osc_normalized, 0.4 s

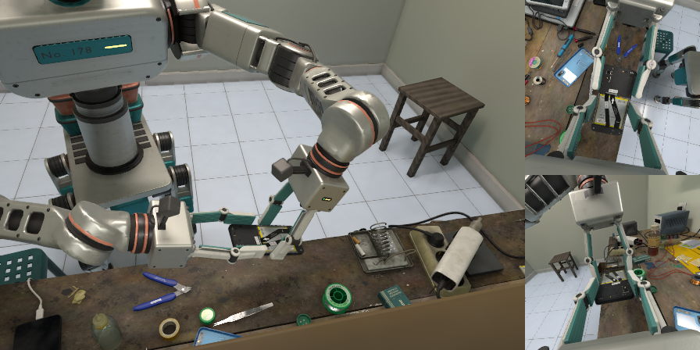R 761 174 153, 17 93 -31, 98 -18 0, 63. L 770 220 139, -7 -40 -92, -98 17 0, 67. Camera 1110 -15 685, -62 36 -69, 45 89 7

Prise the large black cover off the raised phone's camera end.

[0.003, 0.018, 0.067, 0.000, 0.000, 0.000, 0.17, -0.004, -0.002, -0.002, 0.000, 0.000, 0.000, 0.24]
